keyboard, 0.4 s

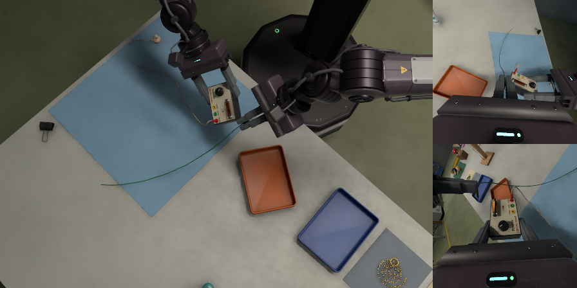R 27 913 402, 45 66 -60, -84 55 -3, 60. L 73 861 315, -62 78 -9, -48 -29 82, 4. Camera 1060, 1 95 30, 100 -1 0

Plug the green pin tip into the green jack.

R> d22 r3 s15 x10 L> d6 r37 s15 k8 e8 j10 x3
